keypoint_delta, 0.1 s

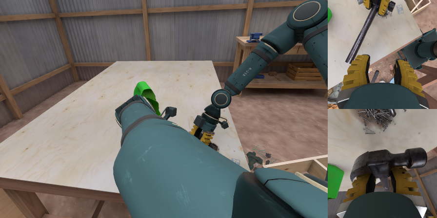R 113 469 536, -45 87 -22, 44 0 -90, 30. L -2 369 369, 34 90 29, 67 -2 -74, 52. Camera 575, -2 50 87, 100 4 0

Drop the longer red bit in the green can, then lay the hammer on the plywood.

R548507526510502497481501538 L517472454478511496474511480
